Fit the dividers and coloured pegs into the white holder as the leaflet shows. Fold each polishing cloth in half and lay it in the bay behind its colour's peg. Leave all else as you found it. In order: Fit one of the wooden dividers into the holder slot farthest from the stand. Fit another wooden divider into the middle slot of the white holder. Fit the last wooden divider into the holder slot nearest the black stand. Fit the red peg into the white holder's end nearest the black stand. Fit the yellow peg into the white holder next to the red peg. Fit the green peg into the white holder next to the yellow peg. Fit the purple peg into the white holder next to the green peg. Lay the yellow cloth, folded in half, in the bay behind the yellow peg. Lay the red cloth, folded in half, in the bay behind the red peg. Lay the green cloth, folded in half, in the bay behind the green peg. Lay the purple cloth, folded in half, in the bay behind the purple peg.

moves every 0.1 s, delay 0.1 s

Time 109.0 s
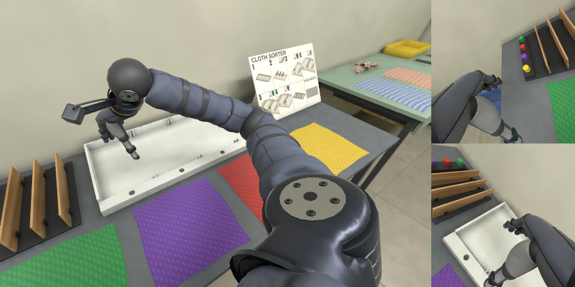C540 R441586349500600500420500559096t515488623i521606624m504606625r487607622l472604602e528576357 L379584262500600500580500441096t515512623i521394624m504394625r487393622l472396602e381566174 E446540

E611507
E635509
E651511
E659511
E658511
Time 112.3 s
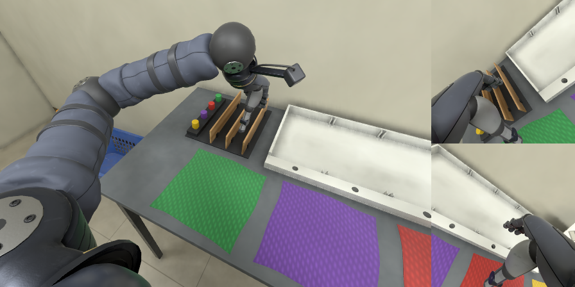C546 R616584298500600500553500585096t515488623i521606624m504606625r487607622l472604602e630574212 L523582353500600500447500415096t515512623i521394624m504394625r487393622l472396602e436564344 E532546

B500500417
B500500416
B500500415
B500500415
B500500416
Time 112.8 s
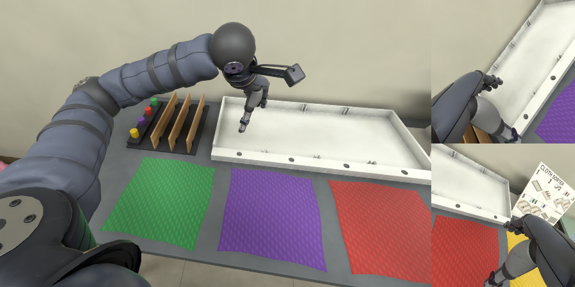C546 R616584298500600500553500585096t515488623i521606624m504606625r487607622l472604602e630574212 L523582353500600500447500415096t515512623i521394624m504394625r487393622l472396602e436564344 E532546

B500500417
L500500500 B500500419
B500500422
B500500425
B500500427
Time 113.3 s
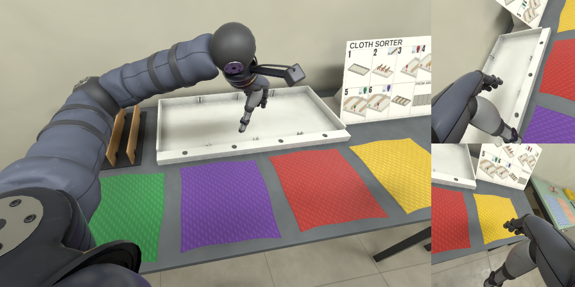C546 R616584298500600500553500585096t515488623i521606624m504606625r487607622l472604602e630574212 L524582353500600500447500415096t515512623i521394624m504394625r487393622l472396602e436564344 E532546

B500500431
B500500436
B500500441
B500500446
B500500451
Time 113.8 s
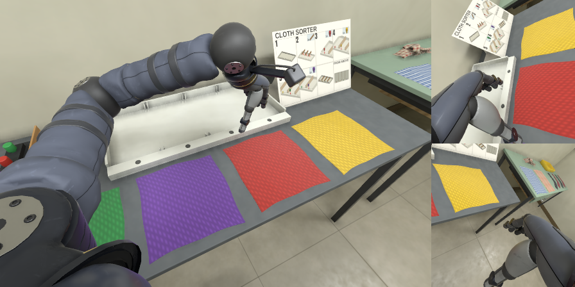C546 R616584298500600500553500585096t515488623i521606624m504606625r487607622l472604602e630574212 L524582353500600500447500415096t515512623i521394624m504394625r487393622l472396602e436564344 E532546

L499499500 B500500457
B500500463
R499499501 L499500500 B500500470
B500500476
R499500501 B500500483
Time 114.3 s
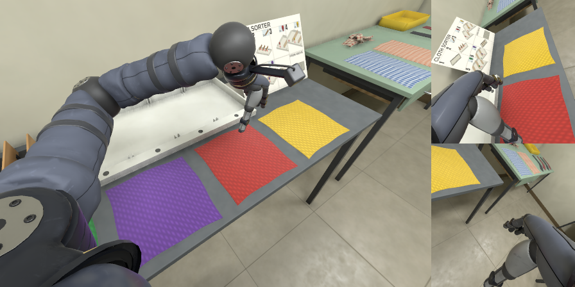C546 R615584298500600500553500585096t515488623i521606624m504606625r487607622l472604602e630574212 L523581353500600500447500415096t515512623i521394624m504394625r487393622l472396602e436564344 E532546

R499500501 L498500500 B500500490
B501500496
B508500500
L500500501 B520500501
B534500501
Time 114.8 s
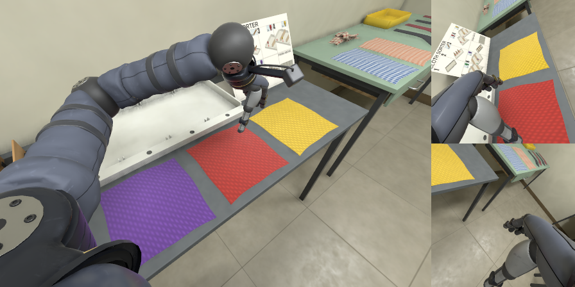C546 R615584299500600500553500585096t515488623i521606624m504606625r487607622l472604602e631574213 L523581353500600500447500415096t515512623i521394624m504394625r487393622l472396602e436564344 E532546

B545500500
B554500500
B560500500
B562500500
B561500500
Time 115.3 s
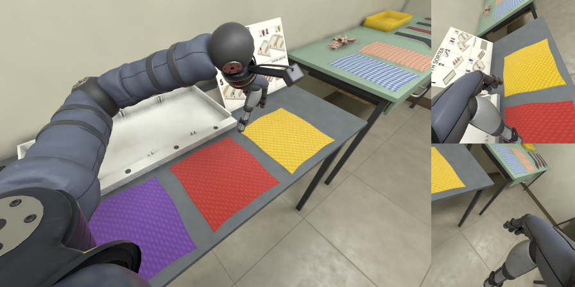C546 R615584299500600500553500585096t515488623i521606624m504606625r487607622l472604602e630574212 L523581353500600500447500415096t515512623i521394624m504394625r487393622l472396602e436564344 E532546

B557500500
B550500500
B539500500
B527500500
B514500500
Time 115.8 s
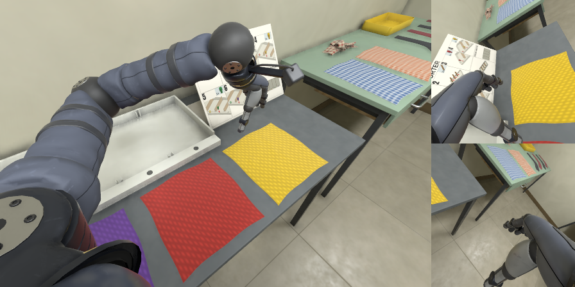C546 R615584298500600499553501585096t515488623i521606624m504606625r487607622l472604602e630574211 L523582353500600500447500415096t515512623i521394624m504394625r487393622l472396602e435564343 E532546

B504500504
B500500512
B499500523
B500500534
R499501502 L499501502 B500500545
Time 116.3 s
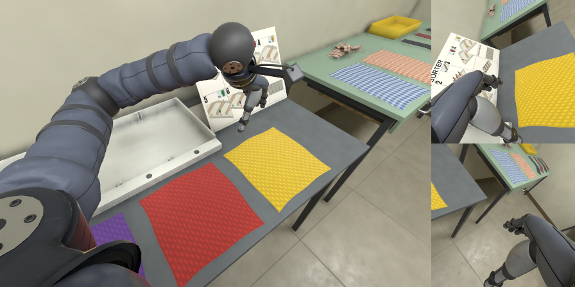C546 R615584299500600500553500585096t515488623i521606624m504606625r487607622l472604602e630574213 L523581353500600500447500415096t515512623i521394624m504394625r487393622l472396602e436564344 E532546

B500500554
L498500500 B500500561
R499499500 B500500567
B500500573
B500500577
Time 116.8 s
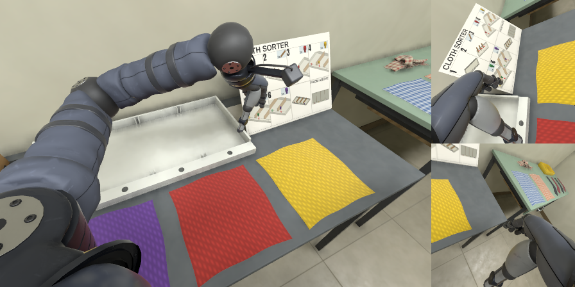C546 R615584299500600500553500585096t515488623i521606624m504606625r487607622l472604602e630574213 L523582353500600500447500415096t515512623i521394624m504394625r487393622l472396602e435564344 E532546

B500500578
R499499500 L499499499 B500500578
B500500576
B500500573
L500500500 B500500568
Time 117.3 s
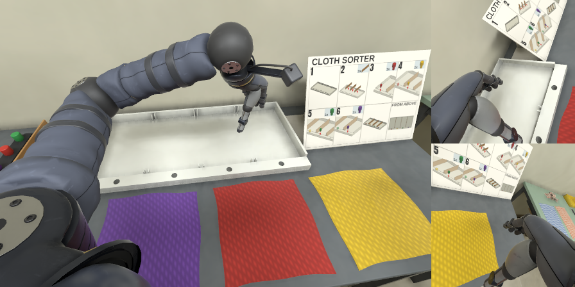C546 R615584299500600500553500585096t515488623i521606624m504606625r487607622l472604602e630574213 L523582353500600500447500415096t515512623i521394624m504394625r487393622l472396602e435564343 E532546

B500500562
B500500554
L501500499 B500500545
R501500499 B500500535
B500500524
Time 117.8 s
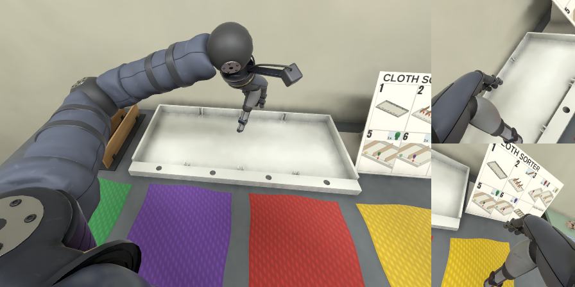C546 R615584299500600500553500585096t515488623i521606624m504606625r487607622l472604602e630574213 L523582353500600500447500415096t515512623i521394624m504394625r487393622l472396602e435564343 E532546

B500500512
R501500498 L502499499
hold
L501500500
hold
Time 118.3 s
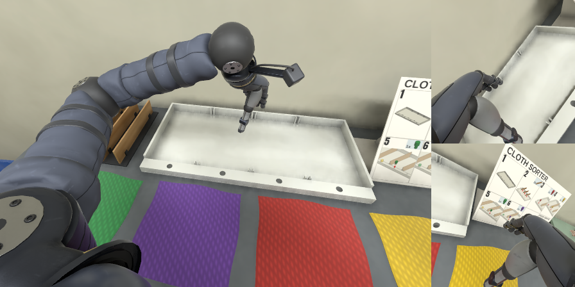C546 R615584298500600500553500585096t515488623i521606624m504606625r487607622l472604602e630574212 L523581353500600500447500415096t515512623i521394624m504394625r487393622l472396602e436564344 E532546

hold
hold
hold
L496501501500502500500t500499500i500501500r500501500
L489502503501504500500t500498501i500502501m500503500r500503500l500502501
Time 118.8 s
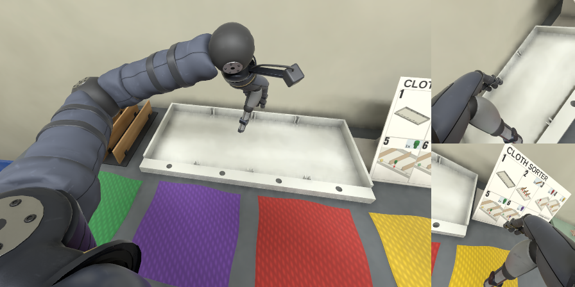C546 R615584298500600500553500585096t515488623i521606624m504606625r487607622l472604602e630574212 L523582353500600500447500415096t515512623i521394624m504394625r487393622l472396602e436564344 E532546

L481504506501506500500t500491502i500504501
L474506509501509501500t500496501i500504501m500504500r500504500l500502501
L467508511502512501500t500494501i500504501m500500501r500503500l500502501
L462510513502513501500t500489502i500506502m500502501r500506500l500504502
L459510513502514501500t500498500i500503500m500505500l500501501
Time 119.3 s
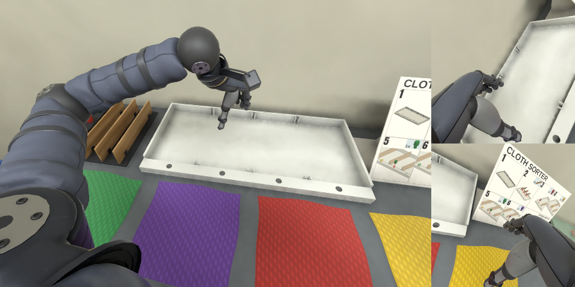C546 R615584298500600500553500585096t515488623i521606624m504606625r487607622l472604602e630574212 L510585358499600503434501425091t515505625i521400626m504397626r488398622l472399604e420565338 E532546

L459510513502514500500t500498499i500503499m500508499r500505500l500503502
L460510514502514501500i500500499m500503500r500504500l500504502
L460509514502514501500t500498499i500504498m500505500r500505500
L460510514502514501500t500497500i500501499m500505500r500504500l500503501
L460510513502514501500t500494500i500504499m500504499r500505500l500502501
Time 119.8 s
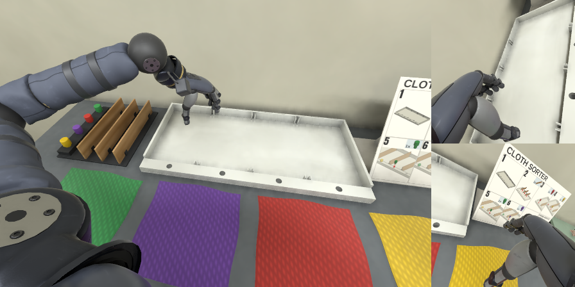C546 R615584298500600500553500585096t515488623i521606624m504606625r487607622l472604602e630574212 L488590365499600507416503445080t515500624i521406626m504404626r488406622l472404607e397560322 E532546

L460510514502514501500i500505500m500505500r500504500l500503501
L460510514502514501500t500495500i500506500m500505500r500505500l501508502
L460510514502514501500t500496500i500507500m500505500r500505500
L460510513502515501500t500495500i500506500m500505500r500505500l500507501
L460510513502515501500t500495500i500506500m500505500r500505500
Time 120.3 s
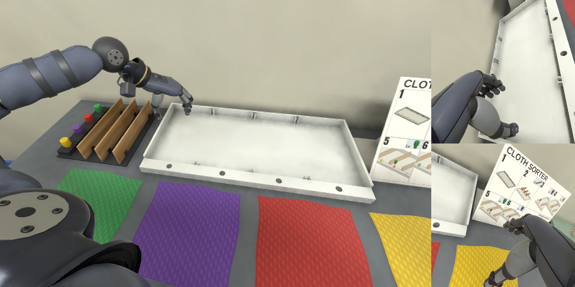C546 R615584298500600500553500585096t515488623i521606624m504606625r487607622l472604602e630574212 L466596373500599511405503469065t515493624i521413625m504412625r488413622l473412609e386552309 E532546

L460510514502515502500t500495500i500506500m500505500r500505500l500505500
L460511514502514502500t500495500i500505500m500505500r500505500
L460511513502514501500i500505500m500505500r500505500l500506500
L460510513502515501500t500496500i500504500m500505500r500505500
L461509513502514501500t500496500i500505500m500505500r500505500l500505500
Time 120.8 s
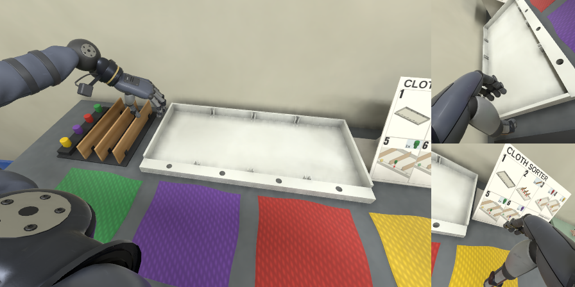C546 R615584298500600500553500585096t515488623i521606624m504606625r487607622l472604602e630574212 L444601381501599514400502495051t515486624i521422625m504420625r488421622l473420609e384550306 E532546

L465509512502513501500t500496500m500505500r500504500
L470508510502511502500t500496500i500504500m500505500r500503500l500503500
L479506507502508501500t500496500i500502500
L487503504501505501500t500491499i500505500l500501500
L494501502t500498500i501500500
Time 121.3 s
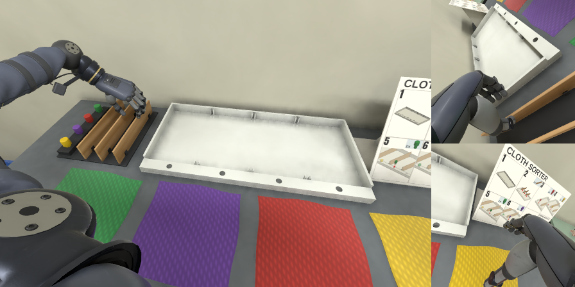C546 R615584298500600500553500585096t515488623i521606624m504606625r487607622l472604602e630574212 L428605386503598517401501515039t515481624i521427625m504427625r488426622l472425609e386553309 E532546

Lt500492499i500504500m500503500
Lt499503500i500498500m499500500
hold
Lt500504501i500498500m500499500r500501500l500501500
L500502500
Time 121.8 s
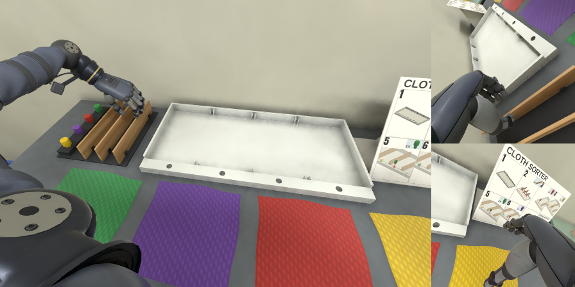C546 R615584298500600500553500585096t515488623i521606624m504606625r487607622l472604602e630574212 L427606386503598517401500517036t515478624i521428625m503427625r488426622l473425609e386553310 E532546

L499505500t500498500i500502500m500503500r500503500l500503500
L499510500t500492499i500504500l500502500
L499514500t500496500i500503500m500503500r500503500l500503500
L499517500t500493499i500503500r500503500
L499518500t501486497i500507499m500505499l500502500
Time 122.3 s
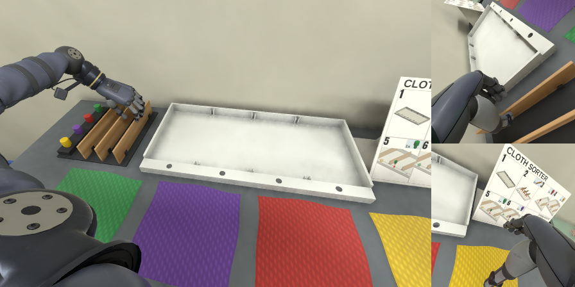C546 R615584298500600500553500585096t515488623i521606624m504606625r487607622l472604602e630574212 L427611386503598517401500517028t515474624i521431625m504430625r488429622l472428609e386554310 E532546

L499517500t500499500i500501500m500501500
L500515500t500505501m500501500
L500511500
L500508500t500505501
hold
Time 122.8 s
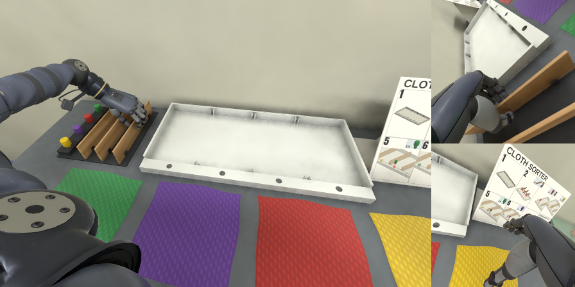C546 R615584298500600500553500585096t515488623i521606624m504606625r487607622l472604602e630574212 L427619387503598517401500516026t515474624i521432625m504432625r488431622l472429609e387555311 E532546

hold
Lt500496500i500503500m500504500r500504500l500504500
Lt500495500i500504500m500505500r500505500l500505500
Lt500495500i500504500l500505500
Lt500495500i500504500m500505500r500505500l500505500
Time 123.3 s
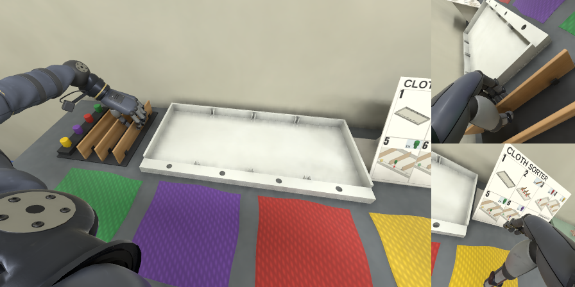C546 R615584298500600500553500585096t515488623i521606624m504606625r487607622l472604602e630574212 L427619387503598517401500516020t515471624i521435625m504436625r488435622l472433609e387555311 E532546

Lt500496500i500504500m500505500r500505500l500505500
Lt500496500i500504500m500505500r500505500l500505500
Lt500496500i500505500m500505500r500505500l500505500
Lt500496500i500505500m500505500r500505500l500505500
Lt500495500i500505500m500505500r500505500l500505500
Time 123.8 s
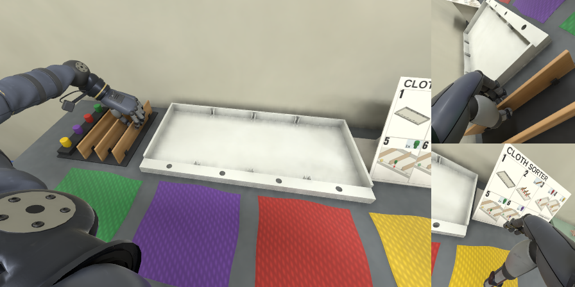C546 R615584298500600500553500585096t515488623i521606624m504606625r487607622l472604602e630574212 L427619387503598517401500516008t515465624i521441625m504443625r488442622l472440609e387555311 E532546

Lt500495500i500505500m500505500r500505500l500505500
Lt499500500i500505500m500500499r500505500l500504500
Lt500497499i500503500m500501499r500505500l501505500
Lt502481492i499508496m501505497r500503499
Lt504464483i499516492m501510496r500505498
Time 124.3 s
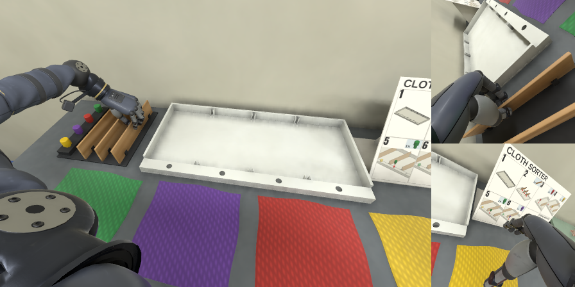C546 R615584298500600500553500585096t515488623i521606624m504606625r487607622l472604602e630574212 L427619387503598517401500517003t515464625i521446626m504445625r488448623l472448609e387555311 E532546

Lt507455473i498522488m501513494r501507496l500501500
Lt506457474
Lr502508496
Lm501513493
hold
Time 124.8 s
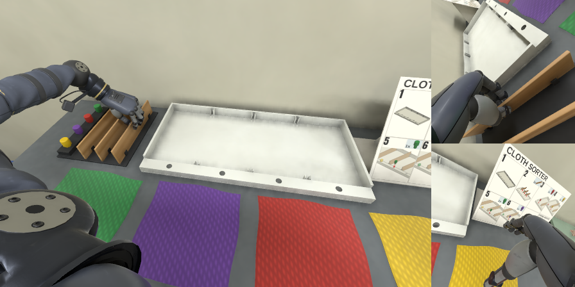C546 R615584298500600500553500585096t515488623i521606624m504606625r487607622l472604602e630574212 L427619387503598517401500517000t516461624i522446625m504446625r488447622l472449609e387555311 E532546

Lr501507496
L500498499
L500495499
L499490500
L499486500
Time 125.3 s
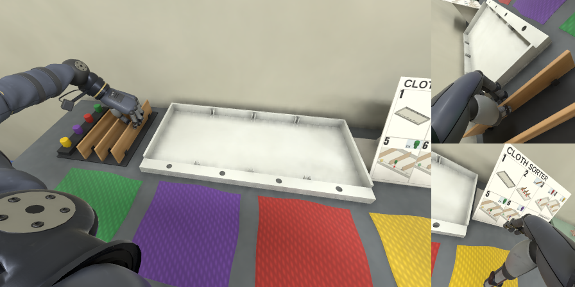C546 R615584298500600500553500585096t515488623i521606624m504606625r487607622l472604602e630574212 L427618386503598517401500517000t516461624i522446625m507447625r488447622l472449609e387555311 E532546

L500483500
L500482500
L500482500
L500485500t504460476i497525487m498514493r500503499
L500489500
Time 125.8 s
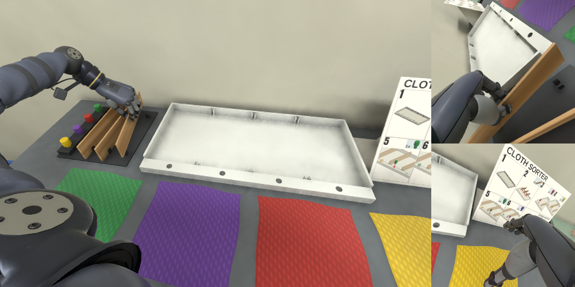C546 R615584298500600500553500585096t515488623i521606624m504606625r487607622l472604602e630574212 L427609387503598517401500517000t518460624i522445626m507447625r488450620l472449609e386554310 E532546

L500493500
hold
Lm497514491r501503499
hold
L501499499
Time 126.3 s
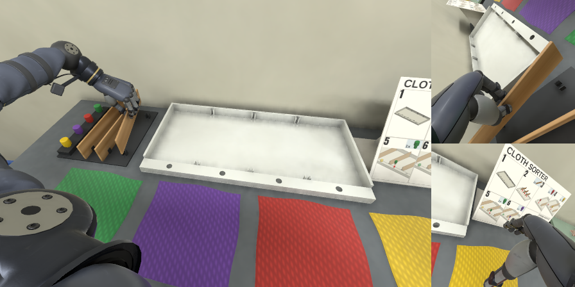C546 R615584298500600500553500585096t515488623i521606624m504606625r487607622l472604602e630574212 L427606387503598517401500516000t518460624i521445626m506447625r488450621l472449609e386553310 E532546

Lt503460476i498526486m500512493
hold
L501500500m502510495r500502499
L505500500500501500500
L511499500500502500500
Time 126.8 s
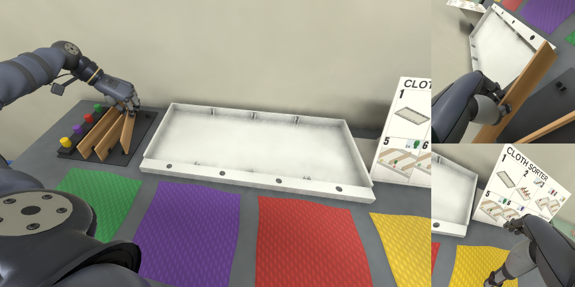C546 R615584298500600500553500585096t515488623i521606624m504606625r487607622l472604602e630574212 L427606386503598517401500517000t518459624i521444626m501448624r488451620l472449609e386553310 E532546

L521499500500504500500t502461476i498528485m503511494
L530499500500506500500
L538499500500507500500
L543498500499508500500t501462477
L546498500499508500500e516509519
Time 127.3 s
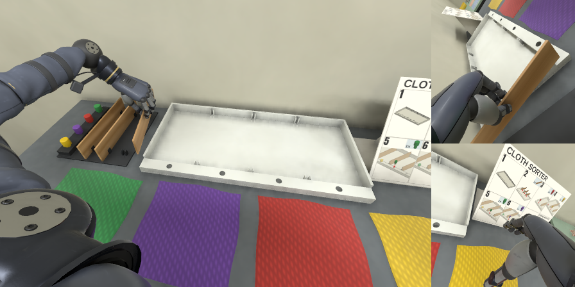C546 R615584298500600500553500585096t515488623i521606624m504606625r487607622l472604602e630574212 L442606386504599517404500526000t518459624i522444626m504448625r488451621l472449609e390557314 E532546

L546499499500508500500e518508519
L546498499500508499500
L546499497500507499500
L545499496500504500500
L545499495500502500500
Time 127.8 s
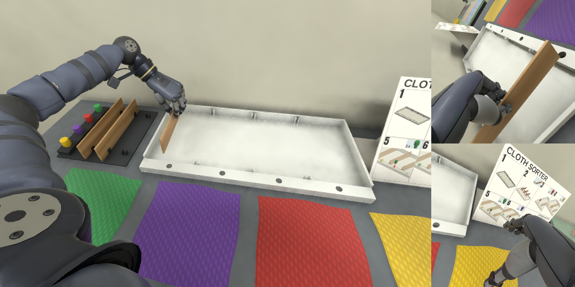C546 R615584298500600500553500585096t515488623i521606624m504606625r487607622l472604602e630574212 L467605386507599515408500540000t518459624i522444626m504448625r488451621l472449609e400563325 E532546

L546499494t500462477m501513493
L546500492
L545500492
L545500492e523502514
L546500492
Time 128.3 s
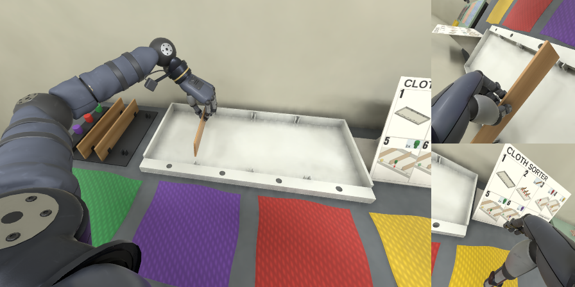C546 R615584298500600500553500585096t515488623i521606624m504606625r487607622l472604602e630574212 L492605382507599515409500540000t517459624i522444626m502448625r488451621l472449609e412567333 E532546

L546499492t499462477m503512493
L545499492
L545499492
L545500492
L545500492
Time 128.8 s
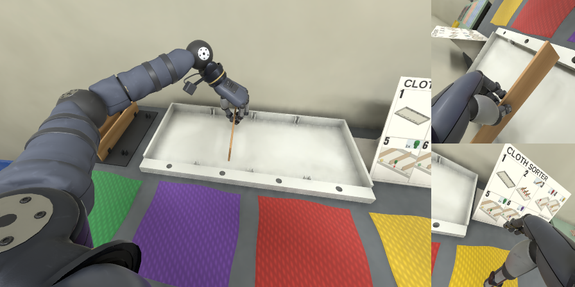C546 R615584298500600500553500585096t515488623i521606624m504606625r487607622l472604602e630574212 L517605378507599515409500540000t517459624i521444626m501448624r488451621l472449609e427569340 E532546

L545499493t499462478i497529484m504513493e535499509
L545499493e536497508
L545499492
L545500492
L546500492
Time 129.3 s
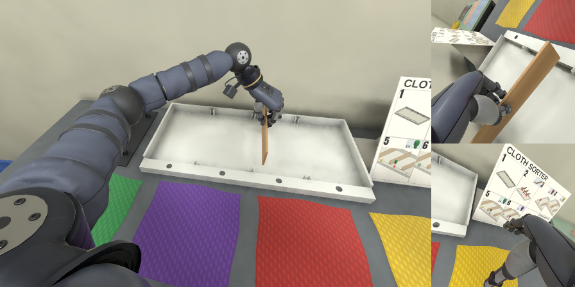C546 R615584298500600500553500585096t515488623i521606624m504606625r487607622l472604602e630574212 L542605374507599515409500540000t517460624i521444626m501448624r488451621l472449609e446569345 E532546

L545500492t498462477m504513492r500501500
L544500492
L542500493
L536502493r501503499e534496495
L527504495e525497495
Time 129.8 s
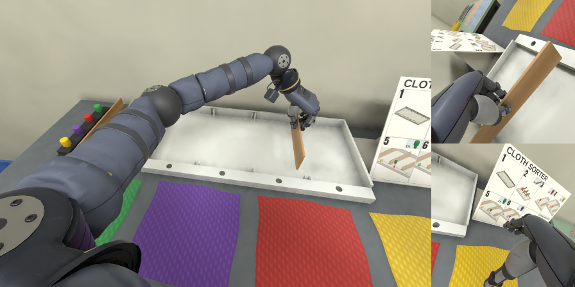C546 R615584298500600500553500585096t515488623i521606624m504606625r487607622l472604602e630574212 L566606370507599515409500540000t516460624i521444626m502448625r488450621l472449609e469569344 E532546

L517505497e517500496
L509506499e508502497
L503506499e504501500
L500504500500501500500
L500501500
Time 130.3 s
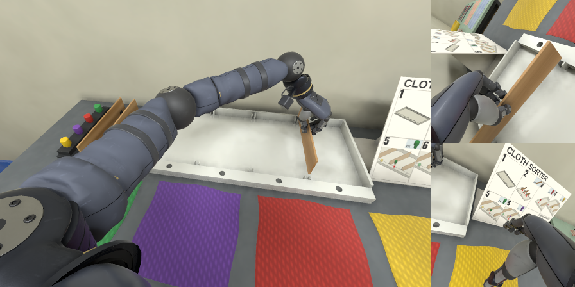C546 R615584298500600500553500585096t515488623i521606624m504606625r487607622l472604602e630574212 L573609369507599515409500540000t516460624i521444626m502448625r488450621l472449609e477569342 E532546

Lt497462478m503514492
hold
hold
L499500500501499499500m500513492
L499501500501498498500
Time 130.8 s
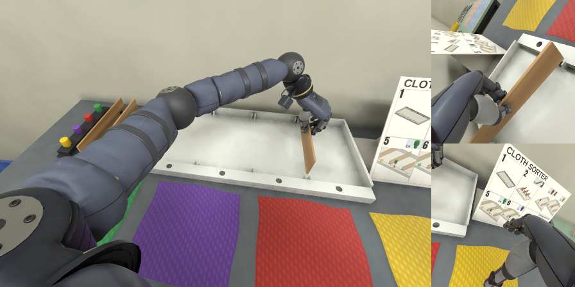C546 R615584298500600500553500585096t515488623i521606624m504606625r487607622l472604602e630574212 L573609369507599515409500541000t516460624i522445626m506448625r488450622l472449609e478569342 E532546

L499502500
L499503499500499498500t497461477i497527485m497512494
L499505499
L499505500
L500505500t499461477m498513493
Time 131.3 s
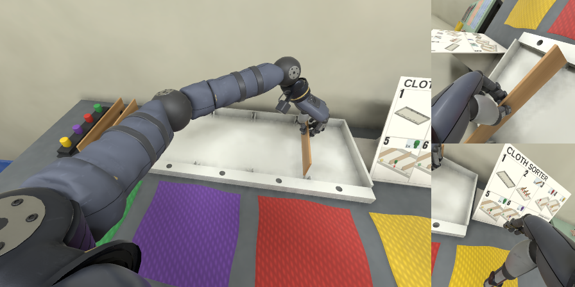C546 R615584298500600500553500585096t515488623i521606624m504606625r487607622l472604602e630574212 L573611369510598516408503539000t515461624i521445625m506447625r488449622l472449609e475570342 E532546

L500505500
L500506500
L500506501m503515492r500505498
L500506500
L500506500
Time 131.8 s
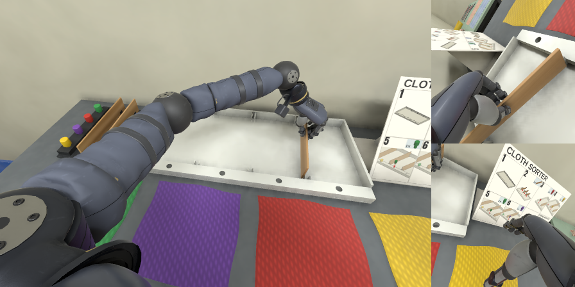C546 R615584298500600500553500585096t515488623i521606624m504606625r487607622l472604602e630574212 L573614369510598516408503539000t515461624i521445625m503447625r488449622l472449609e475572342 E532546

L500506500m501514492
L500507500
L500508500500500501500
L499509501
hold
